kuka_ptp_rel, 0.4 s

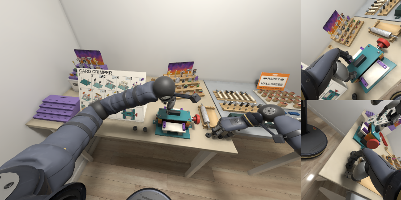R joints 48 57 -47 90 104 -83 -74, 490 -283 16, 2 2 -100, -11 99 1, 35, tips 15 22 125, 24 73 125, 6 72 125, -10 40 66, -22 39 60. L joints 67 19 -59 115 41 -107 64, 497 12 142, -1 -1 -100, -99 14 1, 32, tips 15 -23 124, 24 -70 125, 6 -70 126, -10 -40 67, -21 -40 59. Torso joints 654. Base. Camera 131 20 523, 72 18 -67, 25 -97 0

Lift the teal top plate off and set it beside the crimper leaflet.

R: PTP_REL {A1 0.05, A2 -0.01, A3 0.01, A4 0.01, A5 0.01, A6 -0.05, A7 0.05}
R: GRIP(35.9)
R: SET_thumb({thumb_x 0.0, thumb_y 0.1, thumb_z -1.2})
L: PTP_REL {A1 6.76, A2 -6.04, A3 -7.78, A4 -7.67, A5 0.57, A6 -3.26, A7 14.52}
L: GRIP(31.4)
L: SET_ring({ring_x 0.0, ring_y 0.0, ring_z -1.2})
